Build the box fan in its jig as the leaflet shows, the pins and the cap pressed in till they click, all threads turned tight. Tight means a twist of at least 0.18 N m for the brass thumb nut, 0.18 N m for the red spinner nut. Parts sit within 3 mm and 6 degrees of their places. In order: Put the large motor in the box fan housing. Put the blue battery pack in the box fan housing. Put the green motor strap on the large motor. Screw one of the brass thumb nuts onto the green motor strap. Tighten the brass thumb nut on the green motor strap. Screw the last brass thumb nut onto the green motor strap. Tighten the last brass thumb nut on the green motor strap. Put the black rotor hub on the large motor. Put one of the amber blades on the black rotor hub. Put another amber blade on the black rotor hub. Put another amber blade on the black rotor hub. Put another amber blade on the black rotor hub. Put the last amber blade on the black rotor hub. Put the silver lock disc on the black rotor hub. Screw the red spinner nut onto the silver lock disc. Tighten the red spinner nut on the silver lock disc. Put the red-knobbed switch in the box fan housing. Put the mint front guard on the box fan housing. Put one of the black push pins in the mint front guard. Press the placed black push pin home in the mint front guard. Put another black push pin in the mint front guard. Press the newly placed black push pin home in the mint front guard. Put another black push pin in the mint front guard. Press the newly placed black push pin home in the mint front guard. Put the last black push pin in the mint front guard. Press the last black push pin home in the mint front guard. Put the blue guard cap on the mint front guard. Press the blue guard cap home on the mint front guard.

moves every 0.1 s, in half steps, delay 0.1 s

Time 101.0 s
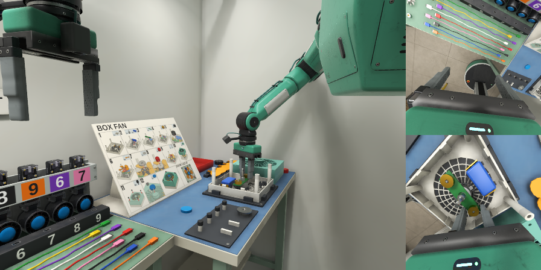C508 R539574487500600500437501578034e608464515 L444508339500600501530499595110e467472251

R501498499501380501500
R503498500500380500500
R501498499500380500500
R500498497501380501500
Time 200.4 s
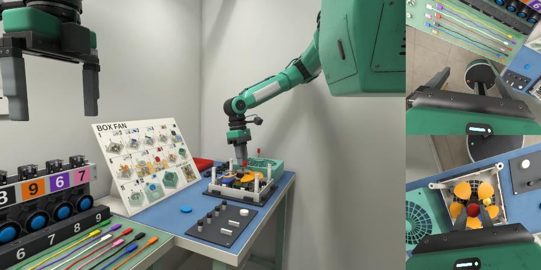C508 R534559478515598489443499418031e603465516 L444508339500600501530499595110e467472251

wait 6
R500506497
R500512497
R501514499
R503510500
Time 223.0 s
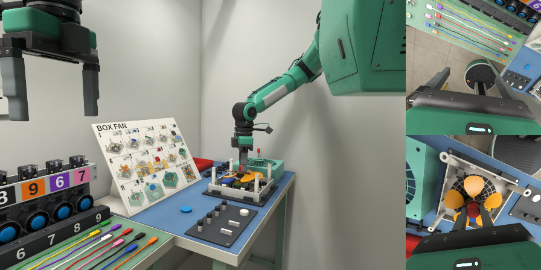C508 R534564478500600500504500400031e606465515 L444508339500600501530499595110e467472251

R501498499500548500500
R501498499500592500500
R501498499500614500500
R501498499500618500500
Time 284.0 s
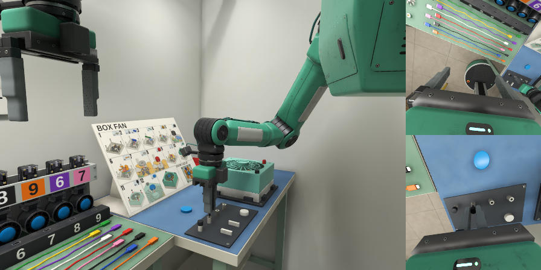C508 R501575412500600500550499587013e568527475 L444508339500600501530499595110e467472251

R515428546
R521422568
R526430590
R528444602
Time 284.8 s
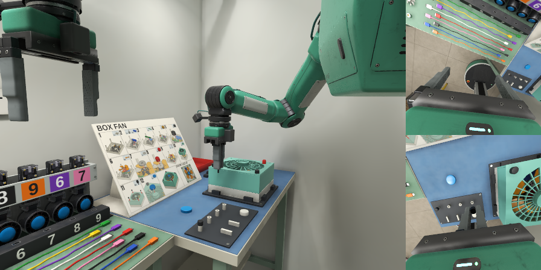C508 R509552442500600500550500587013e583508497 L444508339501600501530499595110e467472251

R533500613
R532500612e562412544
R530498610
R532498612500502500500
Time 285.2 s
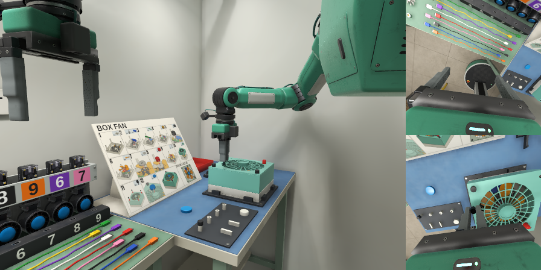C508 R515552466500600500550500587013e598491508 L444508339500600501530499595110e467472251

R533500611
R532498609
R529498600
R526500588
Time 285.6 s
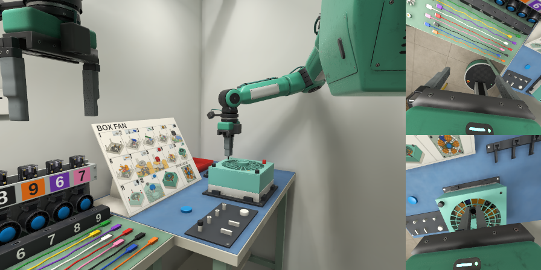C508 R521552489500600500551500586013e608473513 L444508339500600501530499595110e467472251

R520502566
R514504545
R507504523
R505502509500500500500
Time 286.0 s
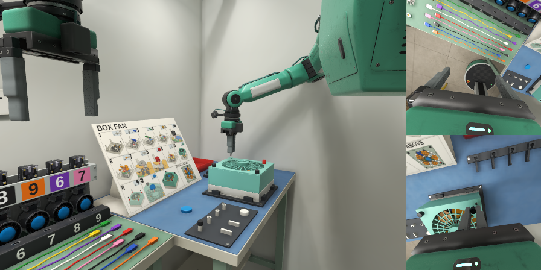C508 R525553504500600500550500586013e611464514 L444508339500600501530499595110e467472251

hold
hold
hold
hold
hold
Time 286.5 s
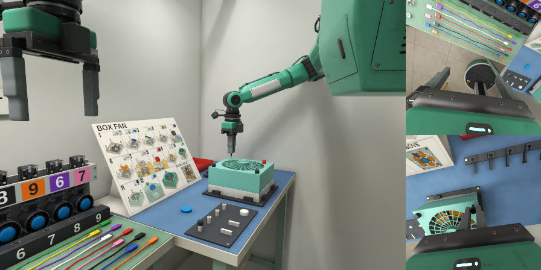C508 R526553506500600500550500586013e612463514 L444508339500600500530499595110e467472251

R502498496
hold
R502496496
hold
hold
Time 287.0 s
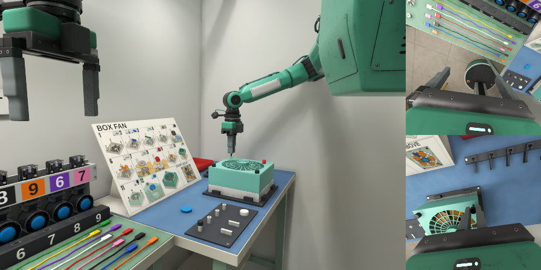C508 R526553505500600500550500586013e612463515 L444508339500600500530499595110e467472251

R501498499
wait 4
R501506499
R501512499
R503514497
R503510497
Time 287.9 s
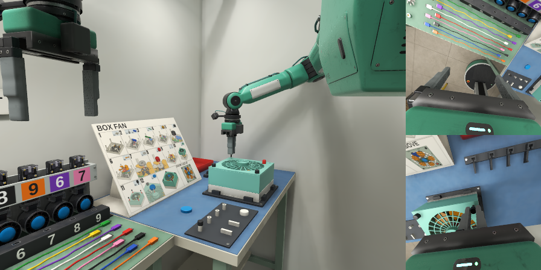C508 R526555506500600500550500586013e611464514 L444508339500600501530499595110e467472251

R503508497
R501508499
R501510499
R501512499
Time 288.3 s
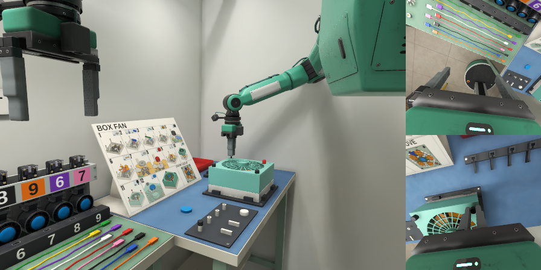C508 R526556506500600500550500586013e611466514 L444508339500600501530499595110e467472251

hold
hold
R500502497
R500500497500500500511
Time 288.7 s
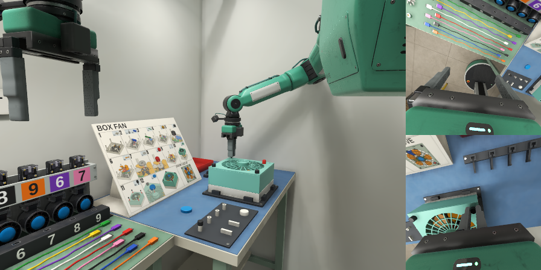C508 R526557506500600500550500586013e611466514 L444508339500600501530499595110e467472251

R500498497
hold
hold
R503494497
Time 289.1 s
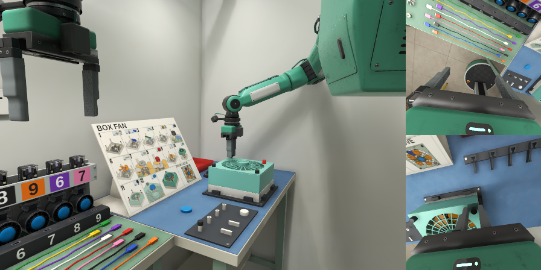C508 R526557505501600500550500586024e611467514 L444508339501600500530499595110e467472251

R503484497
R501472499
R501476499
hold
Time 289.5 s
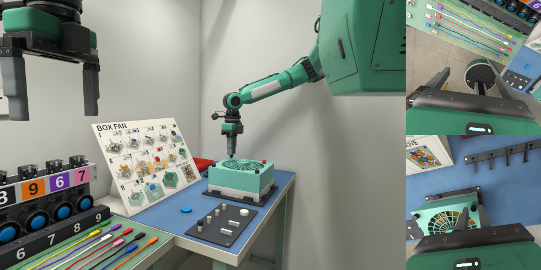C508 R526554506500600500550500586024e611464514 L444508339500600500530499595110e467472251

hold
R501498499499500501476
hold
hold
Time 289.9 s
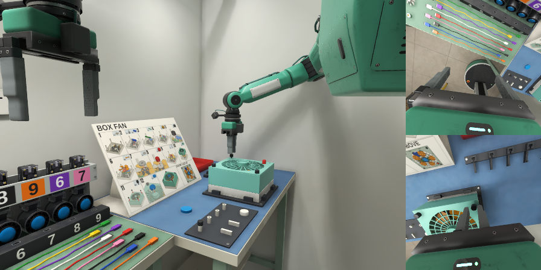C508 R526554505500600499550501586009e612463514 L444508339500600500530499595110e467472251

R501498499
hold
R501504499
R501510499
R501518499
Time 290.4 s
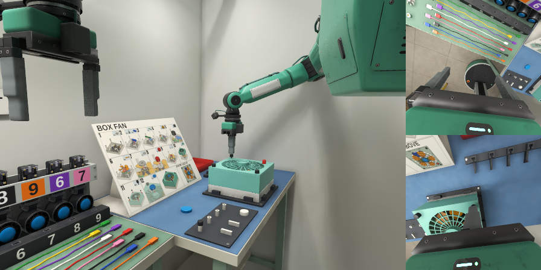C508 R526554506500600499550501586000e612464514 L444508339500600501530499595110e467472251

R503522497
R503532497
R503540497
R503536497
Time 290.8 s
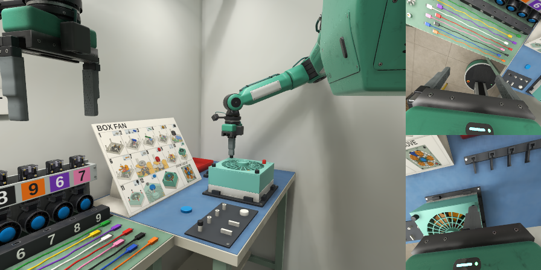C508 R526556506500600500550500586000e611465514 L444508339500600501530499595110e467472251

hold
hold
hold
R503514497
R503496497
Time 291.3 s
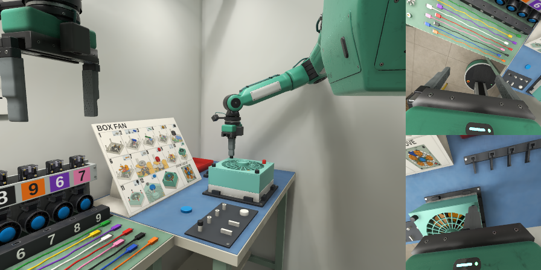C508 R526556506500600500550500586000e611466514 L444508339500600501530499595110e467472251

R503488497
R500482494
R498482480
R495486464
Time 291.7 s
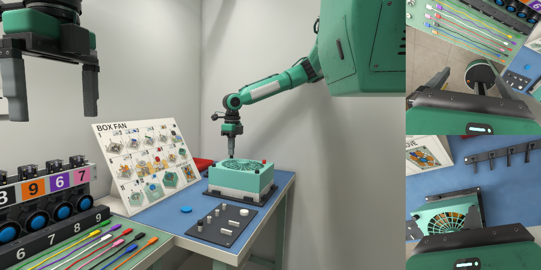C508 R525555506500600499550500586000e611464514 L443508340501600500530499595110e467472251

R484492441
R475496420
R469498398
R467498387501500499529
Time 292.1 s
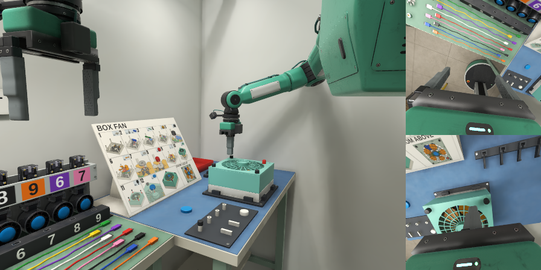C508 R522553495500600499550501586000e609470514 L444508339500600500530499595110e467472251

R465498378
R463498377
R465498375
R465498375
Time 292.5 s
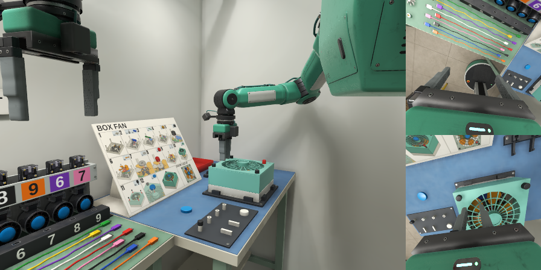C508 R515553471501600500551500586029e599490508 L444508339500600500530499595110e467472251

R465500378501498501500
R465504378
R465514378
R465528378
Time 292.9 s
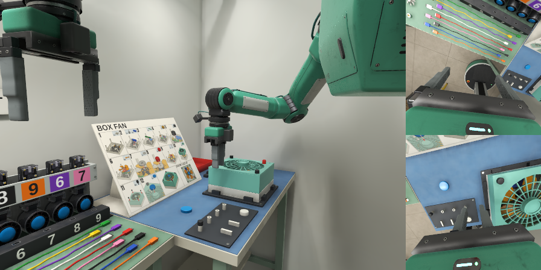C508 R507554445500600501550499587029e583508497 L444508339500600500530499595110e467472251

R465548378e423566419
R466562380e430560415
R467566387e442552415
R472560398
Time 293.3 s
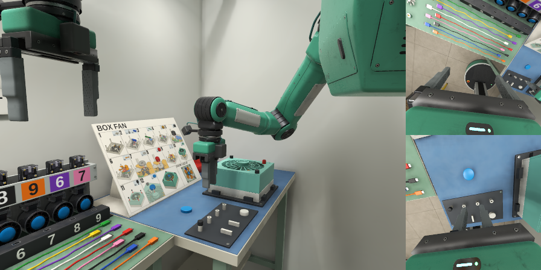C508 R499563420500600501550499587029e567522481 L444508339500600501530499595110e467472251

R478544423
R487528447
R493514471
R499506487
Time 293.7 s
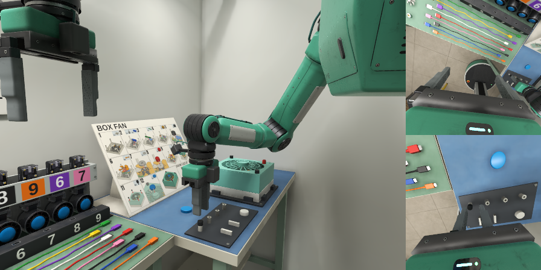C508 R494573403500600501550499587029e559529467 L444508339500600501530499595110e467472251

R500502497
hold
hold
hold
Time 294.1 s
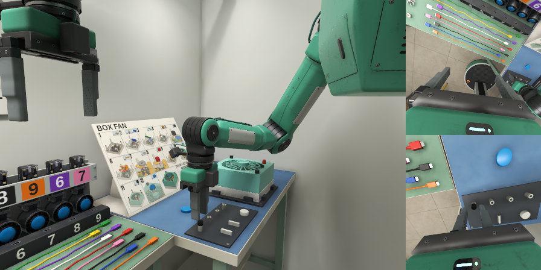C508 R493574401500600501550499587029e559530465 L444508339501600501530499595110e467472251

hold
hold
R503498503
R504500504
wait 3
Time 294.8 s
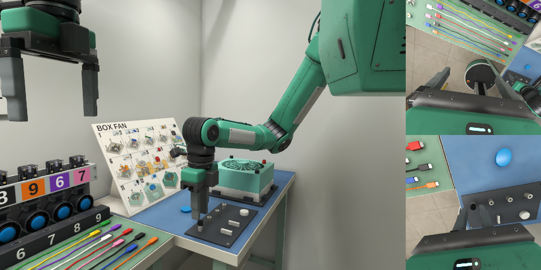C508 R494574402500600501550499587029e559530466 L444508339501600501530499595110e467472251

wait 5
R503502500
R503508500
R504516499
R503522497
R503520497
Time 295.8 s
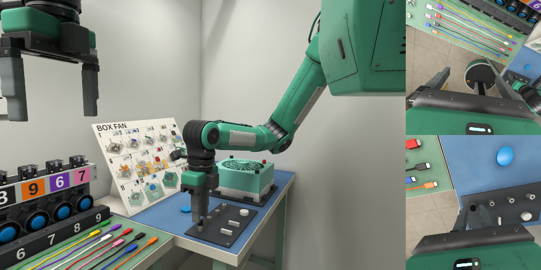C508 R494577401500600501550499587029e560530466 L444508339501600501530499595110e467472251

R503514500
hold
hold
hold
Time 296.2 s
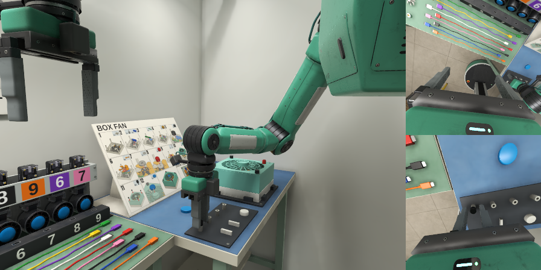C508 R494580401500600501550499587029e561531465 L444508339501600501530499595110e467472251

R501498499500500500471
hold
hold
R501498501
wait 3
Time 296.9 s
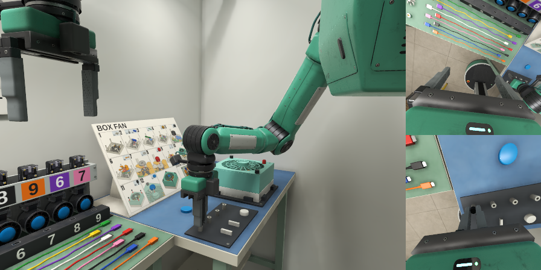C508 R494580401500600501550499587013e560531465 L444508339501600501530499595110e467472251

R503494500
R503490500
R501484501
R501482501
R503480500
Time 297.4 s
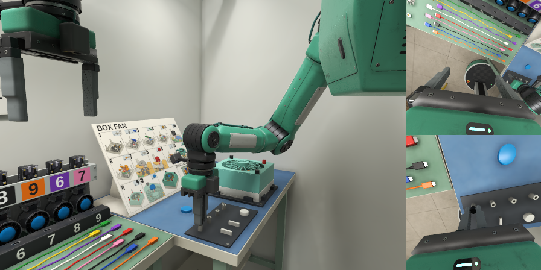C508 R494578401500600501550499587013e560531465 L444508339501600501530499595110e467472251

R504474502
R509458510500498500500
R519440524500494500500
R535424541500490500500e508472550
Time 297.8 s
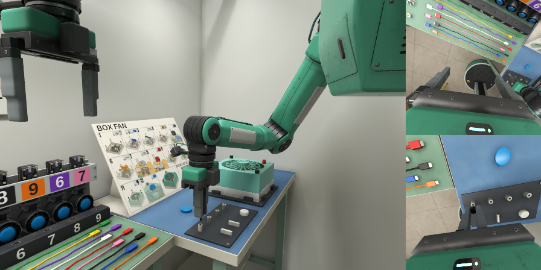C508 R495572402500600501550499587013e560530466 L444508339501600501530499595110e467472251

R550418560500486500500e510450580
R563422578500482500500e524430600
R571430590500480497500e546426601
R576450593500478497500e572428594
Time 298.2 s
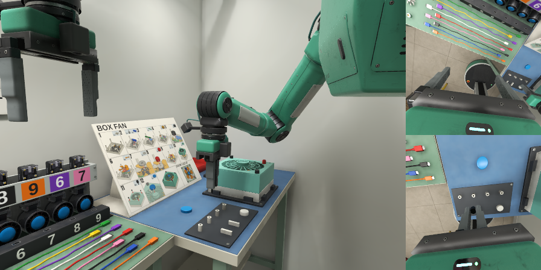C508 R503556413499600501541500591013e563521481 L444508339501600501530499595110e467472251

R578470594499478499500
R578486594500478500500
R576492596500478500500
R578498594500478500500
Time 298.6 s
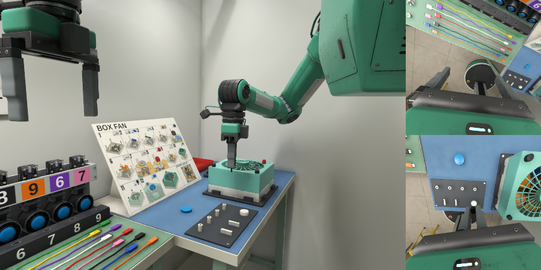C508 R519549432500600500526500596013e581504500 L444508339501600501530499595110e467472251

R578500594500478500500
R576500593500478500500
R576498596501478499500
R578498594500478500500
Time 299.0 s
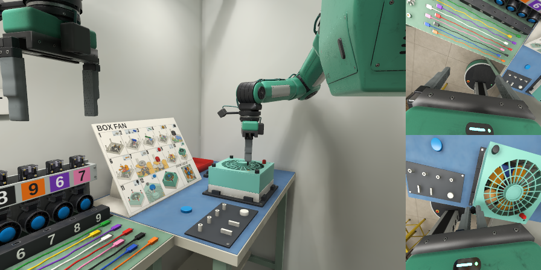C508 R534549452500600500510500599013e604479512 L444508339500600501530499595110e467472251

R576500593500478500500
R574500590500480500500
R571500587500480500500
R560506575500482500500
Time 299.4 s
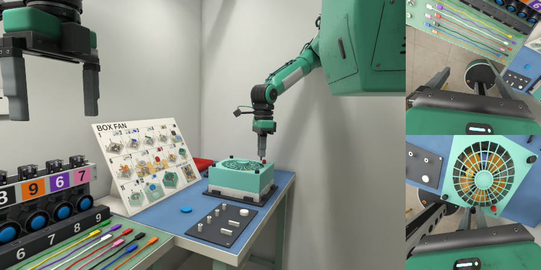C508 R550549472500600500494500600013e616445515 L444508339500600501530499595110e467472251

R548514559500486500500
R531520537500492500500
R519518521500496500500
R508514506
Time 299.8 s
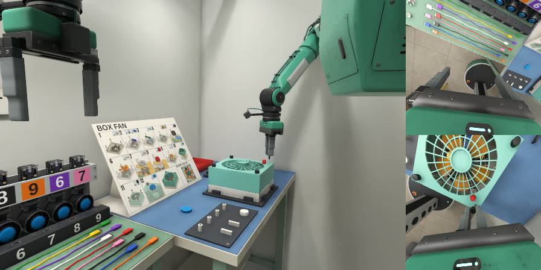C508 R560551484500600500484500599013e618429513 L444508339500600501530499595110e467472251

R504506502
hold
hold
hold
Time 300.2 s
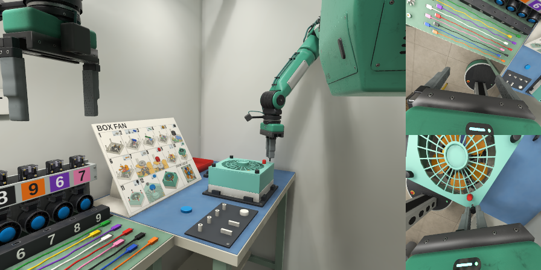C508 R561553486500600500483501599013e618430513 L444508339500600501530499595110e467472251

hold
R502500496
R500498494
hold
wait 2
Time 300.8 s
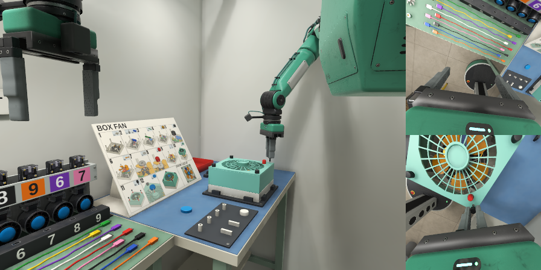C508 R561553485500600499483501599013e618430513 L444508339500600500530499595110e467472251

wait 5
R501506499
R501512499
R503514497
R501510499
R501508499
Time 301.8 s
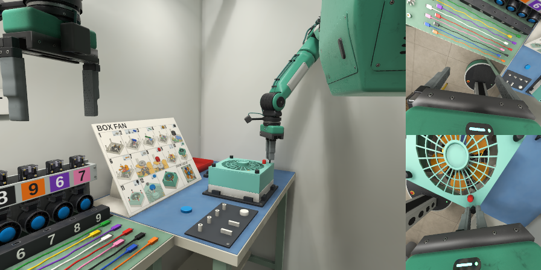C508 R561556485500600499483501599013e617432513 L444508339500600500530499595110e467472251

R501508499
R501510499
R500510497
hold
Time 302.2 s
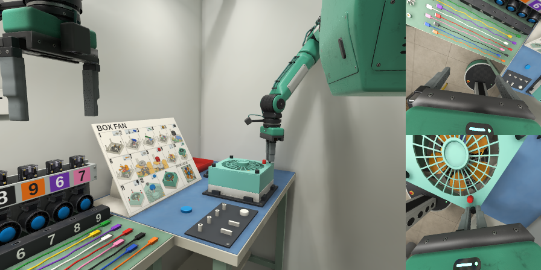C508 R561557485500600500483500599013e617434514 L444508339500600501530499595110e467472251

hold
hold
R501506499500500500511
hold
hold
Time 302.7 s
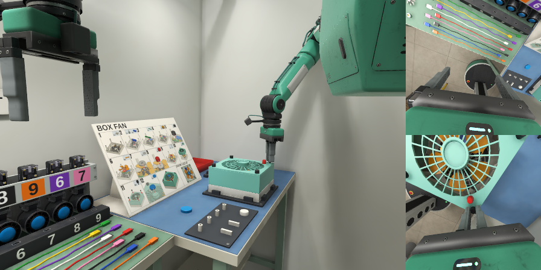C508 R561557485500600500483500599021e617435514 L444508339500600501530499595110e467472251

hold
R502486496
R502470496
R501468499
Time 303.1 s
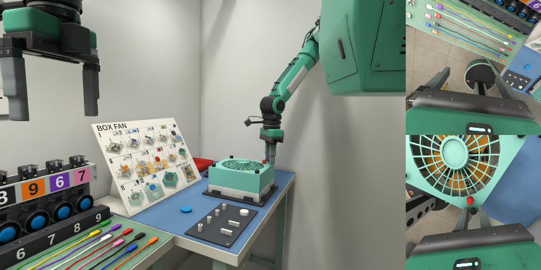C508 R561558485500600500483500599024e617435514 L444508339500600500530499595110e467472251

hold
hold
R501498499
R501498499500500500476
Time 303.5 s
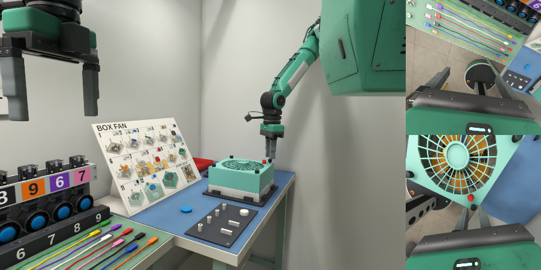C508 R561554485500600500483500599024e618431513 L444508339500600501530499595110e467472251

hold
hold
hold
R501502499
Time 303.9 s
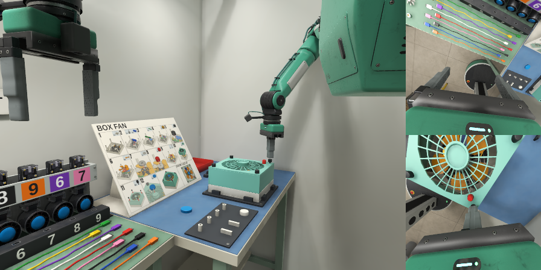C508 R561554485500600500483500599000e618431513 L444508339500600500530499595110e467472251

R501506499
R501514499
R501520499
R502524496
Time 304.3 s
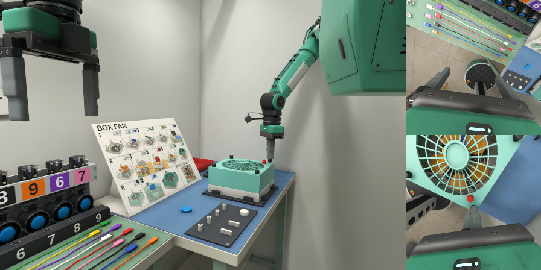C508 R561555485500600500483500599000e617432513 L444508339500600501530499595110e467472251

R503534497
R501532499
hold
hold
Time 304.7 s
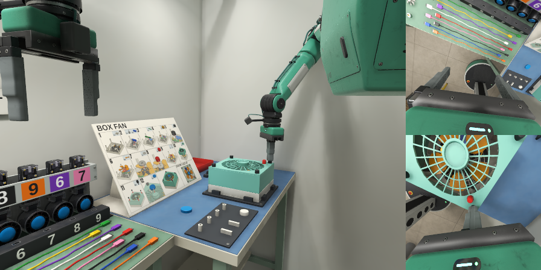C508 R561556485500600501483499599000e617434514 L444508339500600501530499595110e467472251

hold
hold
R501514499499500501500
R501496499
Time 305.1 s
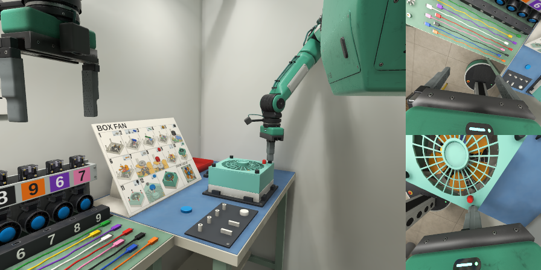C508 R561556485501600501483499599000e617434514 L444508339500600501530499595110e467472251

R500486497
R499480496
R491478487500498500500
R478482479500498500540
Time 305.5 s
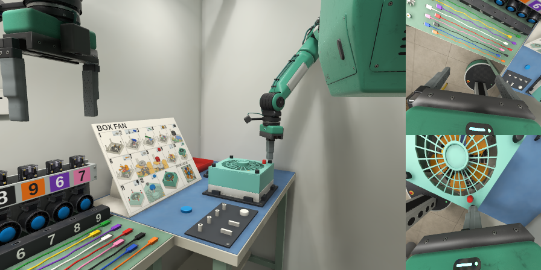C508 R560555486500600500483500599000e617432513 L444508340501600500530499595110e467472251

R455490465500496500540
R433496453500496500540
R415498442500494500531
R405498435501492501500
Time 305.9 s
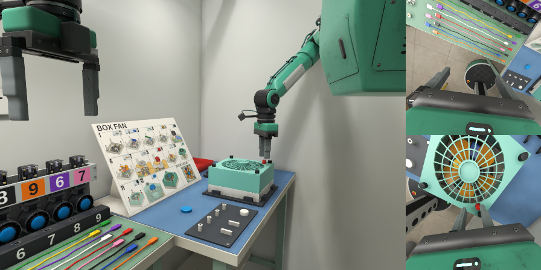C508 R552552479501600500481500598040e616441514 L444508339500600501530499595110e467472251

R401500430501492501500
R399500427500494500500
R397508429500494500500
R396518427501492501500
